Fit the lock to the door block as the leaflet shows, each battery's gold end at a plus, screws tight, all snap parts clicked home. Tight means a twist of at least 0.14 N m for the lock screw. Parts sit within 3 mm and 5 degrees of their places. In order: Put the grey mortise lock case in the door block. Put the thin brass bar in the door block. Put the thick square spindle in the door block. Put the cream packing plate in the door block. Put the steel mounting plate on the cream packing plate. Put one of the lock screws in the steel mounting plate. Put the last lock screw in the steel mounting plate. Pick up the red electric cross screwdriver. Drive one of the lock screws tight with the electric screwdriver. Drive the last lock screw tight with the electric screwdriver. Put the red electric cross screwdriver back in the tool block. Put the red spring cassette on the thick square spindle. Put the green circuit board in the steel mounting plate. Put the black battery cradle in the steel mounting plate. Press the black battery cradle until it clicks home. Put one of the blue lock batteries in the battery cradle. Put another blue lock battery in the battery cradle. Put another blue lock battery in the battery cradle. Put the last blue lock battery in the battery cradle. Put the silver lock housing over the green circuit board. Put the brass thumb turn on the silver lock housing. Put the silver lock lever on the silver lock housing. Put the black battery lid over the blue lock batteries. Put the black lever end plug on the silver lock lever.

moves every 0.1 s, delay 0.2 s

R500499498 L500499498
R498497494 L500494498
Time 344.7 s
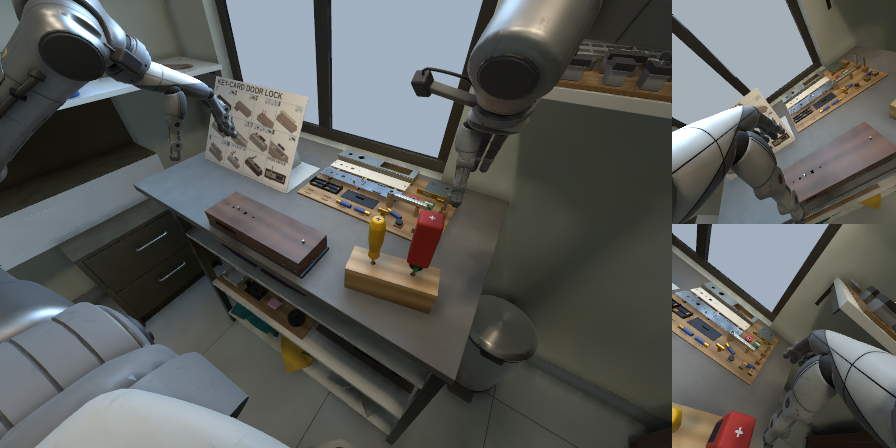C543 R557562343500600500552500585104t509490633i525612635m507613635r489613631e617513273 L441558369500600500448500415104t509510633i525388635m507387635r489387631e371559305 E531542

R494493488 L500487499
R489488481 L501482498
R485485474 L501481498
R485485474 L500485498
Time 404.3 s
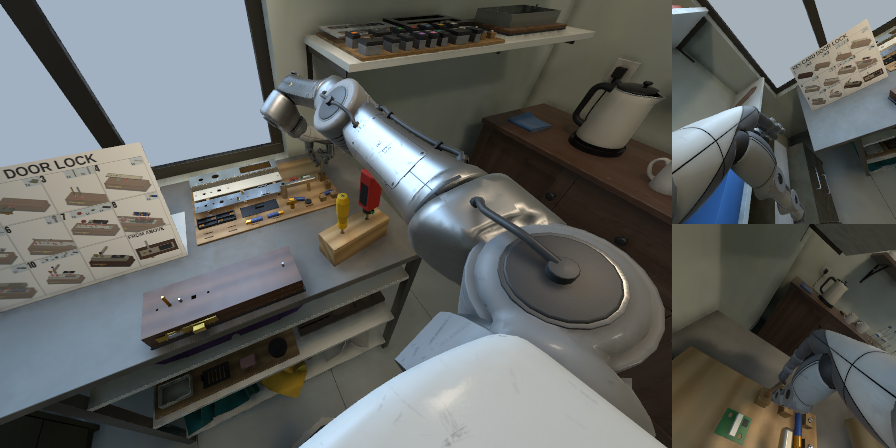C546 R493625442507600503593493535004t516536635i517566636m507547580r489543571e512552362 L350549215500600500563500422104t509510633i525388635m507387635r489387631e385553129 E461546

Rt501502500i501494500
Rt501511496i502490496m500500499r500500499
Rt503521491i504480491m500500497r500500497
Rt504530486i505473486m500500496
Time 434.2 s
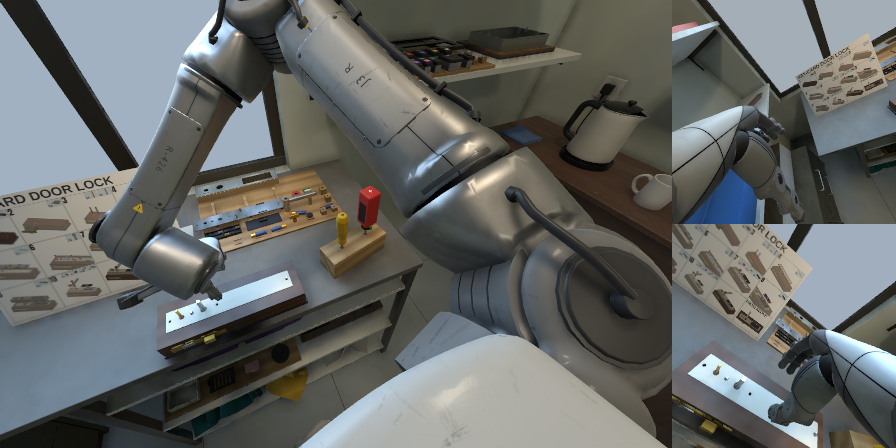C546 R439624324501600504459497591056t513514634i526586636m507587635r489544571e489510342 L350548216500600500563500422104t509510633i525388635m507387635r489387631e385551129 E461546

hold
hold
hold
L502498499
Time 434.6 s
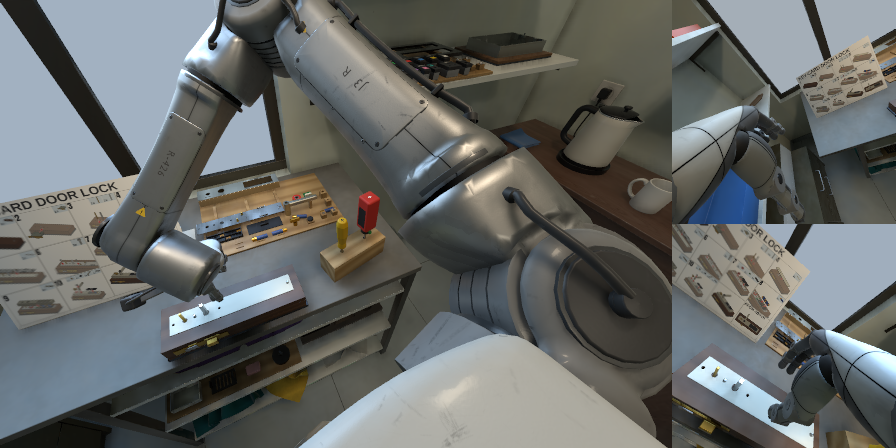C546 R439625324501600504459497591056t513514634i526586636m507587635r489544571e489512342 L350549216500600500563500422104t509510633i525388635m507387635r489387631e385553129 E461546

R501499499e505514510
Re514530523
R501500500500500500500e520541529
R502500501e521545527
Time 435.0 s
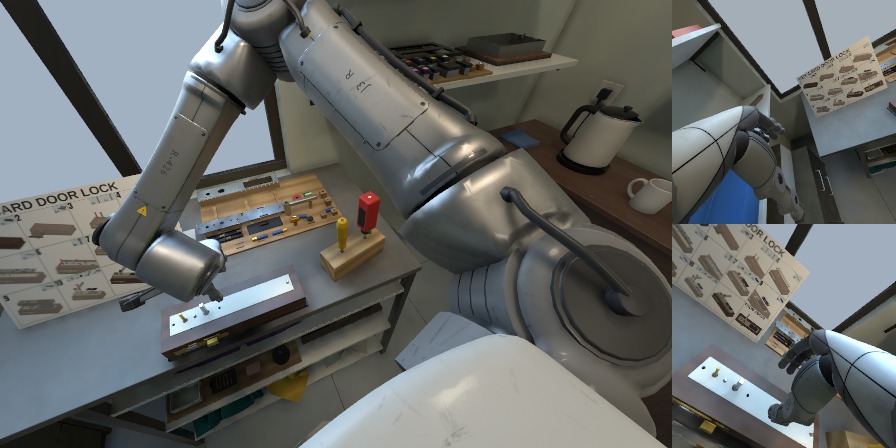C546 R439625324501600504459497591056t513514634i526586636m507587635r489544571e492517347 L350549216500600500563500422104t509510633i525388635m507387635r489387631e385553130 E461546

Re520546523
Re519547519
Re518550515
Re518550512
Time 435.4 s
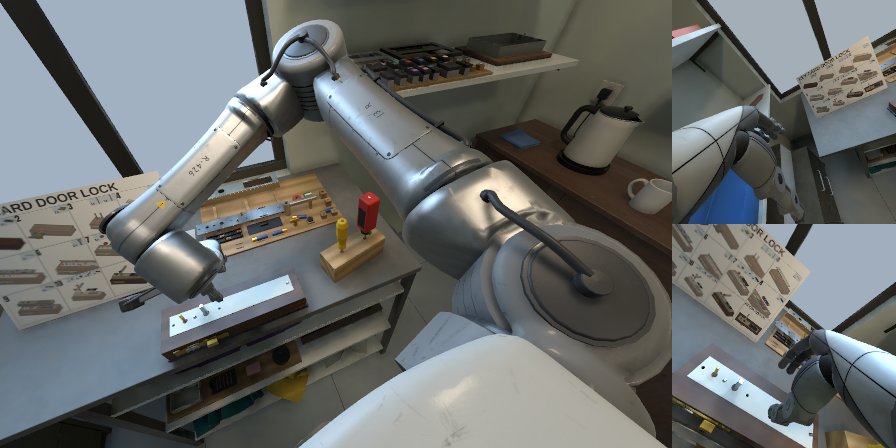C546 R439625324501600504459497591056t513514634i526586636m507587635r489544571e501536356 L350549216500600500563500422104t509510633i525388635m507387635r489387631e385553129 E461546

Re514540508
hold
hold
hold
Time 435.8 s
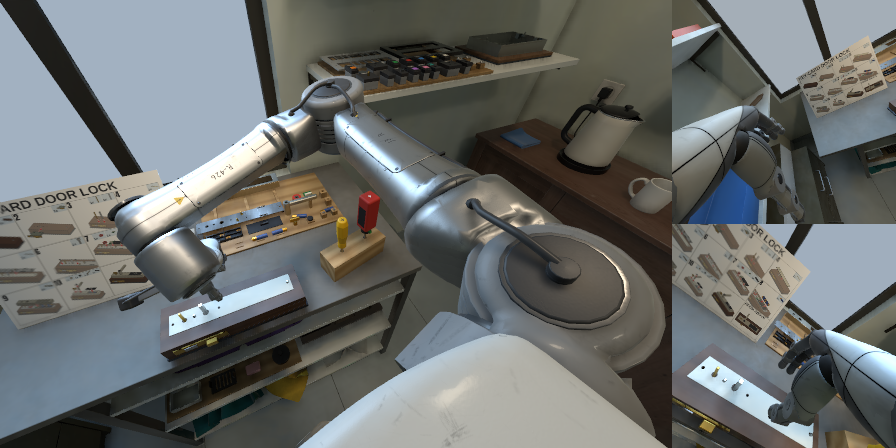C546 R439624324501600503459497591056t513514634i526586636m507587635r489544571e506550360 L350548216500600500563500422104t509510633i525388635m507387635r489387631e385553129 E461546

hold
R500500507i500501500m500501500
R499502516
R498504527
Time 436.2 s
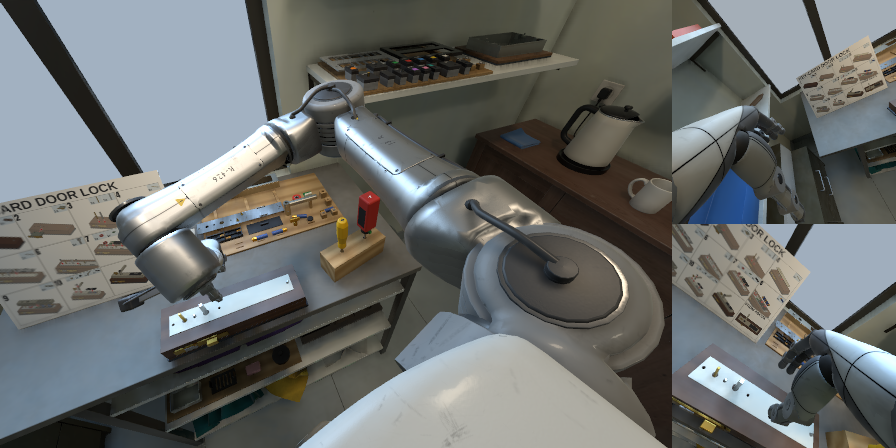C546 R439624325501600504459497591056t513514634i526586636m507587635r489544571e507550360 L350549216500600500563500422104t509510633i525388635m507387635r489387631e385553129 E461546

R496506536
R494508545
R493510552
R493510555500500501500
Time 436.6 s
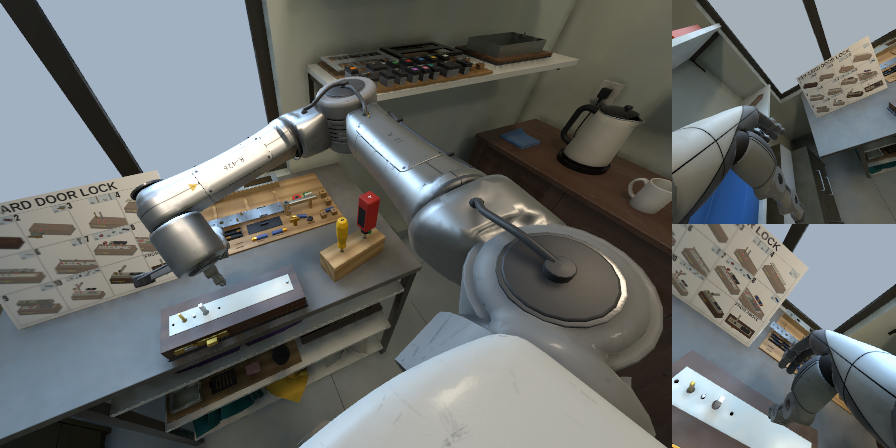C546 R436627340501600504459497591057t513514634i526587636m507587635r489544571e514550363 L350549216500600500563500422104t509510633i525388635m507387635r489387631e385553129 E461546

R493510556
R493511556500501502500
R493511555
R492511555
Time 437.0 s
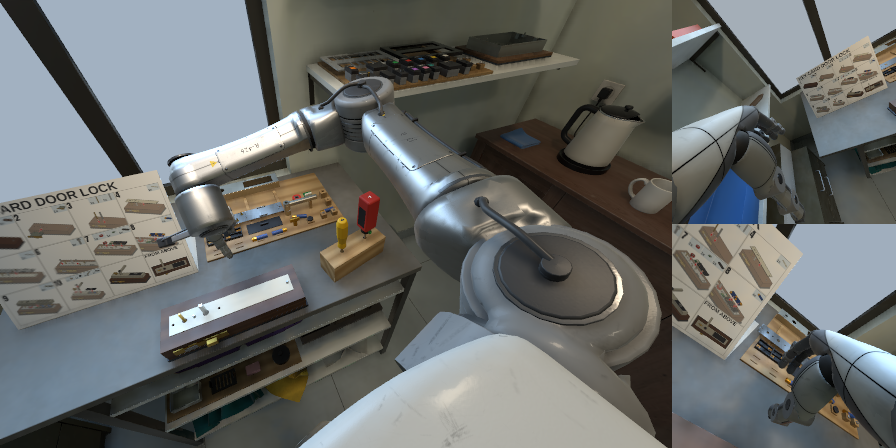C546 R433632363501600503460498591057t513514634i526587636m507587635r489544571e521552365 L350549215500600500563500422104t509510633i525388635m507387635r489387631e385553129 E461546

R492511555
R492512555
R492513554500500502500
R493514553
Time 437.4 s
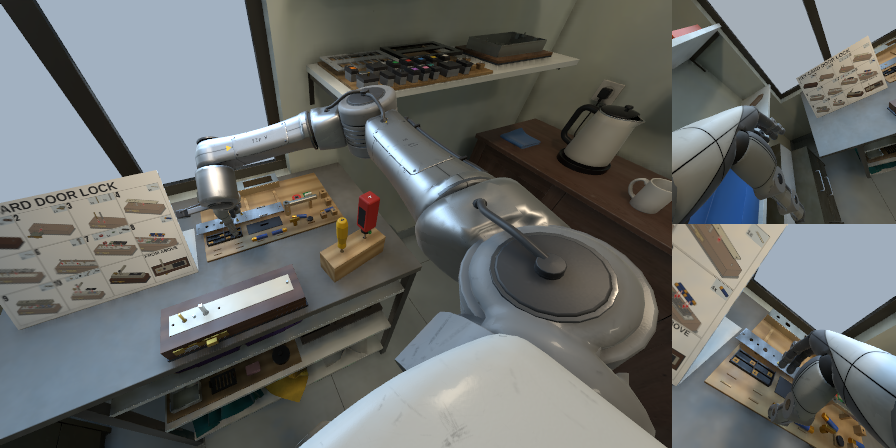C546 R429638386501600502460498592057t513514634i526587636m507587635r489544571e521555364 L350549215500600500563500422104t509510633i525388635m507387635r489387631e385553129 E461546

R494515550
R495514539
R497514527
R498511514
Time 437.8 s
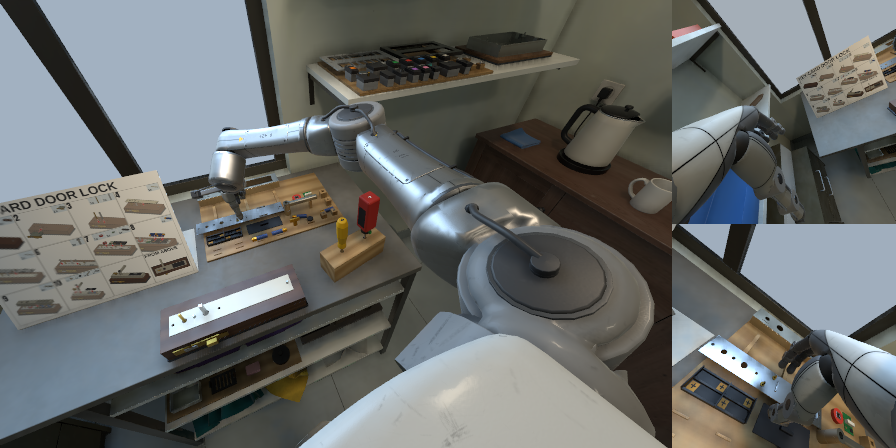C546 R426644406501600501460499592057t513514634i526587636m507587635r489544571e516562362 L350549215500600500563500422104t509510633i525388635m507387635r489387631e385553129 E461546

R500509504
R500506499
hold
hold
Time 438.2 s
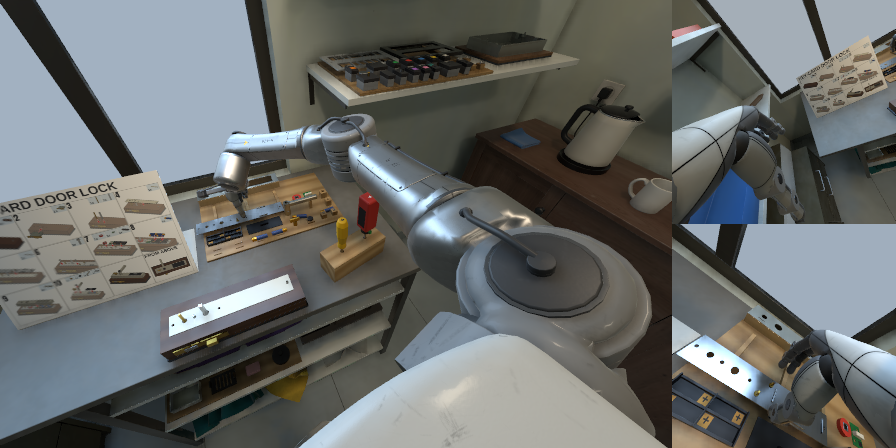C546 R425649410500600502460498592057t513514634i526587636m507587635r489544571e513566361 L350549215500600500563500422104t509510633i525388635m507387635r489387631e385553129 E461546

hold
hold
R501502499500500501500
R500505499
R500509500
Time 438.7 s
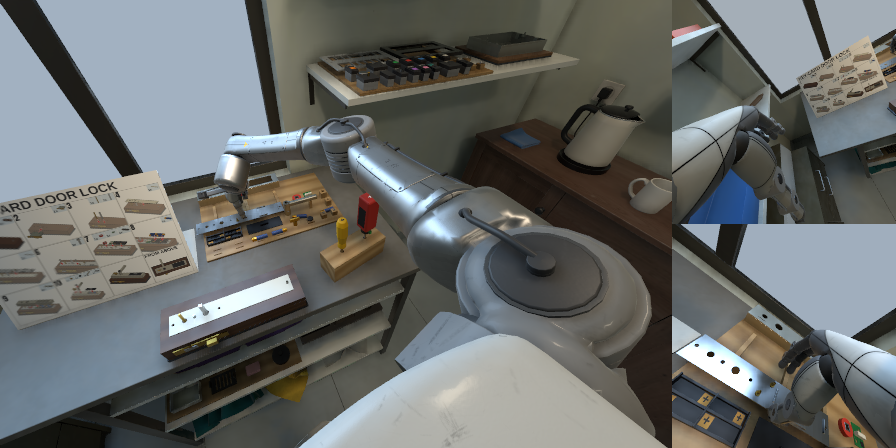C546 R425649410499600502460497592057t513514634i526587636m507587635r489544571e513566361 L350549215500600500563500422104t509510633i525388635m507387635r489387631e385553129 E461546

R501511500
R501513499
R501512499
R502509499
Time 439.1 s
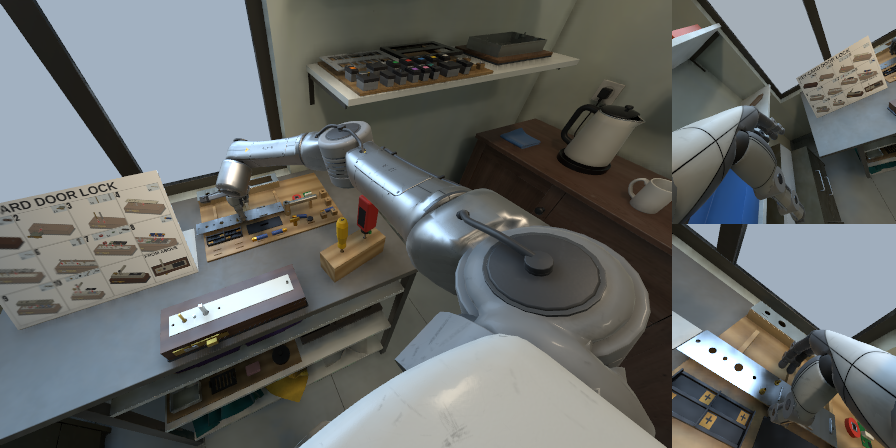C546 R425654410499600502460498592057t513514634i526587636m507587635r489544571e512569360 L350549215500600500563500422104t509510633i525388635m507387635r489387631e385553129 E461546

R502505500
R501501501
R500499502
R499499502
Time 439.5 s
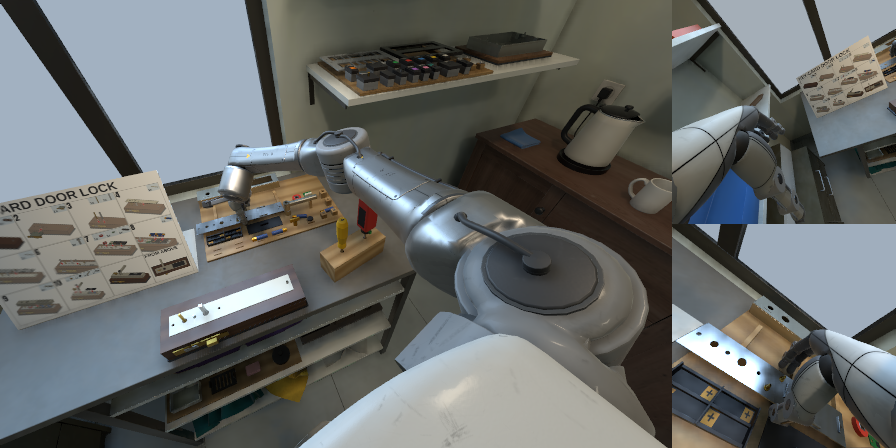C546 R425657411499600502460497592057t513514634i526587636m507587635r489544571e511571359 L350549215500600500563500422104t509510633i525388635m507387635r489387631e385553129 E461546

R499499503
R500499503
R501499503
R501502502
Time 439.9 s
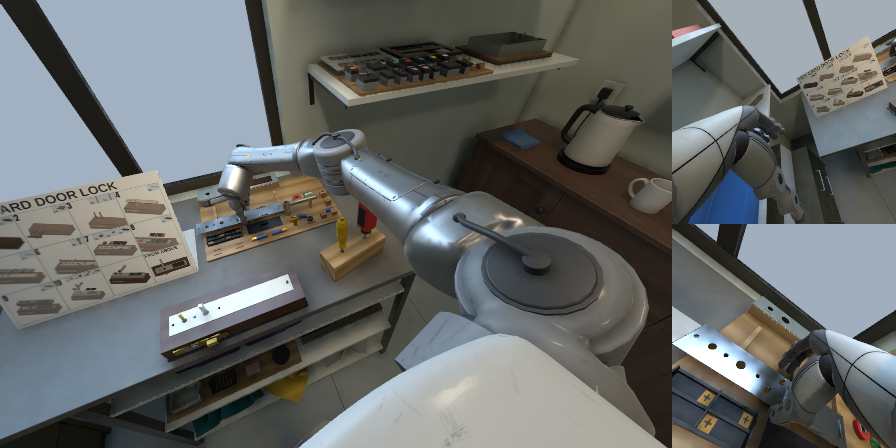C546 R424657412499600502460498592058t512513634i526587636m507587635r489544571e510571358 L350549215500600500563500422104t509510633i525388635m507387635r489387631e385553129 E461546

R501504501
Rt500503499
hold
hold
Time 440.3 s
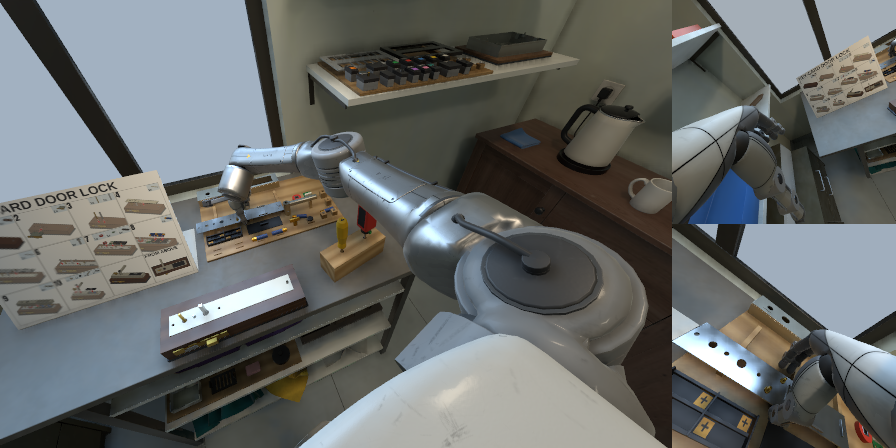C546 R424658412499600502460498592058t512513634i526587636m507587635r489544571e509572358 L350549215500600500563500422104t509510633i525388635m507387635r489387631e385553129 E461546

Rt500501500i500497500m500497500
Rt500500501i500494500m500494500
hold
Ri500495500m500495500
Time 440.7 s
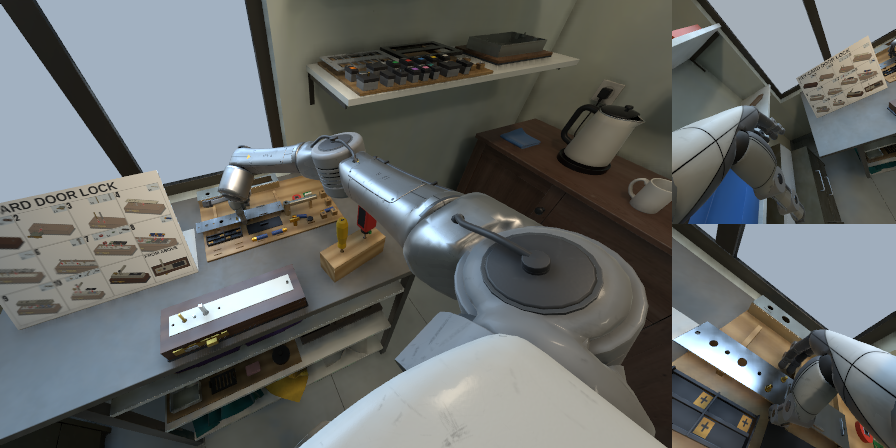C546 R424658412499600502460497592055t513514634i526584636m507585635r489544571e509572358 L350549215500600500563500422104t509510633i525388635m507387635r489387631e385553129 E461546

Ri500494500m500495500
Rt500505499i500498499m500498499
Rt501517498i499494499m500494498r500500498
Rt502529494i498489497m499490496r500500497
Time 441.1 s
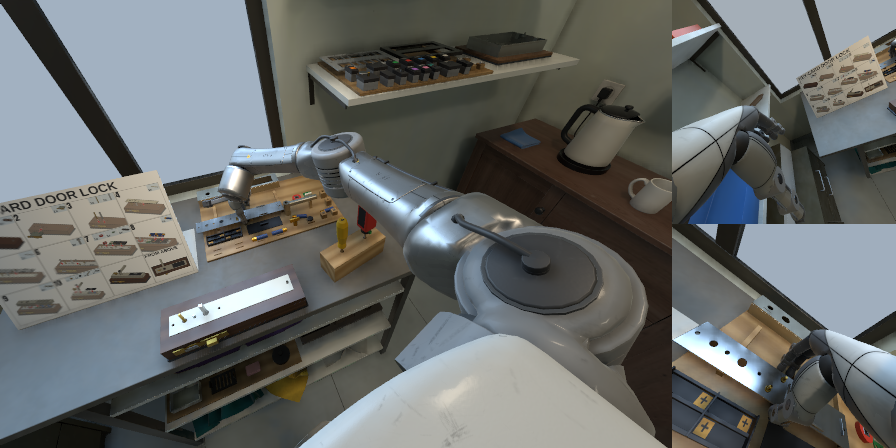C546 R424658412499600502460497592048t513514634i526578635m507579635r489544571e509572358 L350549215500600500563500422104t509510633i525388635m507387635r489387631e385553129 E461546

Rt503533492i498484496m499486495r500500497
Rt502532492r500500497
Rt503534491i498481495m500482494r500500497
Rt502534491r500500497
